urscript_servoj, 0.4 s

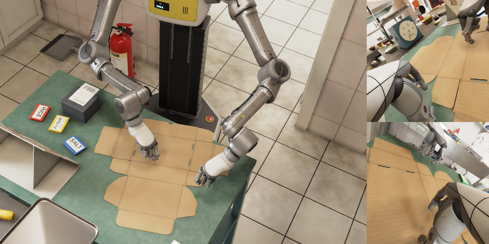R joints 50 13 -50 80 44 -62 4, 686 82 841, -1 0 -100, 57 82 0, 38, tips 13 13 128, 16 88 129, 6 47 80, -11 44 71. L joints 41 48 -36 75 81 -53 -22, 746 333 850, 1 -14 -99, -77 63 -9, 23, tips 15 -23 122, 17 -78 123, 6 -47 80, -11 -43 71. Torso joints 753. Base. Camera 1778 466 2362, -64 -15 -75, -28 96 5
servoj([0.8690, 0.2284, -0.8680, 1.3895, 0.7764, -1.0863, 0.0711]) # right
rq_move(162) # right
set_thumb([0.013, 0.013, 0.128]) # right
set_index([0.016, 0.088, 0.129]) # right
set_middle([0.006, 0.047, 0.080]) # right
set_ring([-0.011, 0.044, 0.071]) # right
servoj([0.7197, 0.8444, -0.6264, 1.3142, 1.4136, -0.9177, -0.3802]) # left
rq_move(199) # left
set_thumb([0.015, -0.023, 0.122]) # left
set_index([0.017, -0.078, 0.123]) # left
set_middle([0.006, -0.047, 0.080]) # left
set_ring([-0.011, -0.043, 0.071]) # left
set_torso([0.753])
set_base([0.000, 0.000, 0.0000])

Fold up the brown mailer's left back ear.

servoj([0.8585, 0.2212, -0.8752, 1.3684, 0.7706, -1.0645, 0.0601]) # right
set_index([0.017, 0.088, 0.129]) # right
set_middle([0.006, 0.047, 0.081]) # right
set_ring([-0.011, 0.043, 0.072]) # right
servoj([0.7205, 0.8422, -0.6273, 1.3118, 1.4126, -0.9171, -0.3802]) # left
set_index([0.017, -0.077, 0.123]) # left
set_middle([0.007, -0.047, 0.080]) # left
set_ring([-0.010, -0.043, 0.072]) # left
set_base([0.000, 0.000, 0.0005])
